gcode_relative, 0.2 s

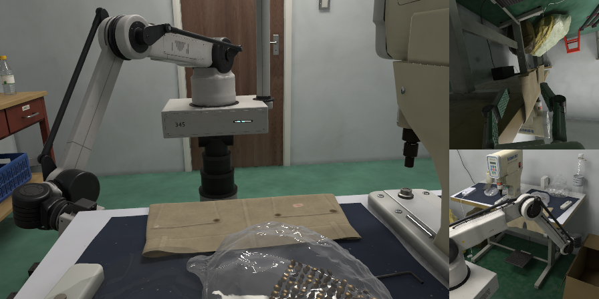R 771 -176 664, 30 93 -23, -95 31 0, 63. Base. Camera 1419 -24 1036, -96 4 -28, 5 100 -4

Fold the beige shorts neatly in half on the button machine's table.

G91 G1 X3.6 Y31.8 Z-1.1 A0.2 B-0.1 C0.2 S55.2
